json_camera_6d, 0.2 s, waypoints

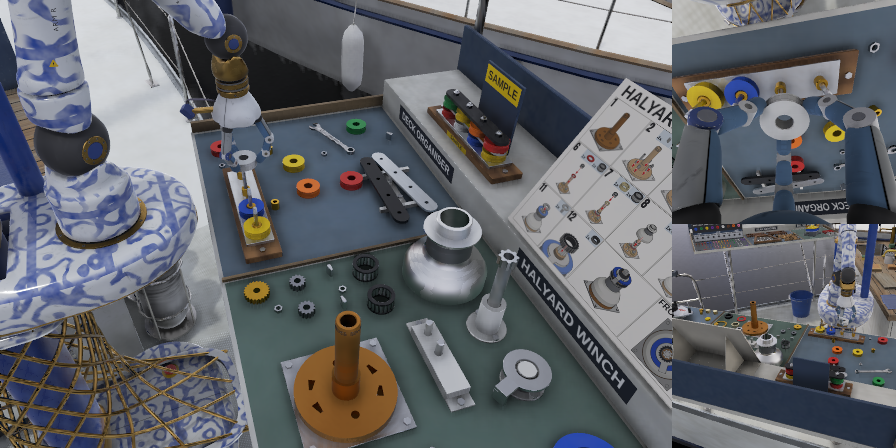R -190 -135 1064, 0 74 67, 36 -62 70, 45, tips 0 -29 146, 26 16 146, -28 16 146. Base. Camera 1577, 1 -75 -66
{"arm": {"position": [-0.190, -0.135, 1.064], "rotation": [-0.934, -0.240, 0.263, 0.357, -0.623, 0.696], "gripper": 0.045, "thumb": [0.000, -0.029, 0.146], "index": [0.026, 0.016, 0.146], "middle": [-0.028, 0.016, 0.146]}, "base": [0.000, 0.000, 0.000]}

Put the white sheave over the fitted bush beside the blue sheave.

{"arm": {"position": [-0.191, -0.133, 1.061], "rotation": [-0.934, -0.239, 0.265, 0.356, -0.617, 0.701], "gripper": 0.031, "thumb": [0.000, -0.018, 0.143], "index": [0.012, 0.007, 0.141], "middle": [-0.014, 0.008, 0.142]}, "base": [0.001, 0.000, 0.000]}
